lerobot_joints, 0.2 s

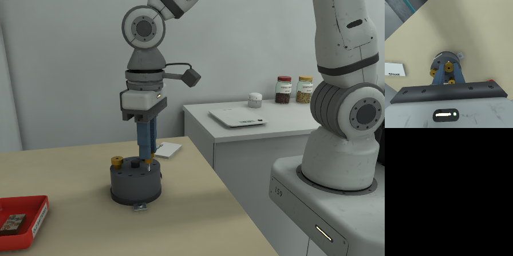R joints 7 11 123 0 45 -158, 465 -51 104, 0 0 -100, 49 87 1, 21. Torso joints 484. Base. Camera 552 519 343, -28 -90 -32, -96 29 1
{"j1.pos": 7.4, "j2.pos": 11.5, "j3.pos": 123.0, "j4.pos": 0.4, "j5.pos": 45.4, "j6.pos": -158.2, "grip.pos": 19, "t1.pos": 484.4, "forward.pos": 0.0, "left.pos": 0.0, "turn_left.pos": 0.0}

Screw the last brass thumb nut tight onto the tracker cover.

{"j1.pos": 7.1, "j2.pos": 12.0, "j3.pos": 123.2, "j4.pos": -0.3, "j5.pos": 44.7, "j6.pos": -157.4, "grip.pos": 10, "t1.pos": 484.4, "forward.pos": 0.1, "left.pos": 0.0, "turn_left.pos": 0.0}
